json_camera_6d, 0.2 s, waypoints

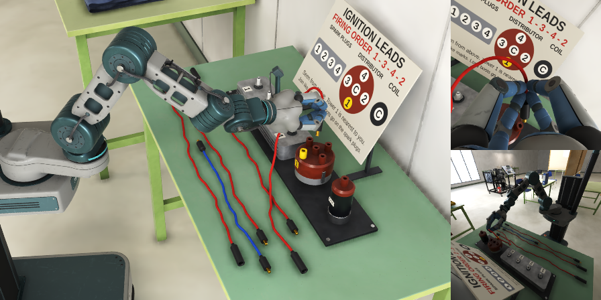R 235 -101 1581, 82 -7 57, 40 78 -49, 5, tips 0 -12 158, 14 0 158, 0 12 157, -12 0 158. Base. Camera 1204, 0 -76 -65
{"arm": {"position": [0.235, -0.101, 1.581], "rotation": [0.409, -0.628, -0.663, 0.402, 0.776, -0.487], "gripper": 0.005, "thumb": [0.000, -0.012, 0.158], "index": [0.014, 0.000, 0.158], "middle": [0.000, 0.012, 0.157], "ring": [-0.012, 0.000, 0.158]}, "base": [0.000, 0.000, 0.000]}

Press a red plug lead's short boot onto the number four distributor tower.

{"arm": {"position": [0.247, -0.096, 1.584], "rotation": [0.412, -0.407, -0.815, 0.351, 0.897, -0.270], "gripper": 0.000, "thumb": [0.000, 0.013, 0.141], "index": [-0.023, 0.000, 0.132], "middle": [0.000, -0.022, 0.132], "ring": [0.023, 0.000, 0.132]}, "base": [0.000, 0.000, 0.000]}
